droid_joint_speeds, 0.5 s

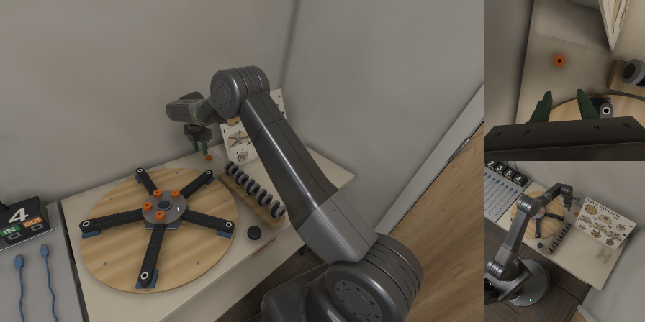R joints -15 69 41 -8 67 76, 780 90 83, 7 -12 -99, -85 -53 0, 42. Torso joints 462. Base. Camera 14 311 641, 69 -39 -61, -43 -90 9

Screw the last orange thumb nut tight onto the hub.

[0.12, 0.26, -0.32, -0.05, 0.03, -0.05, 0.62, 0.000, 0.000, 0.000, 0.000]
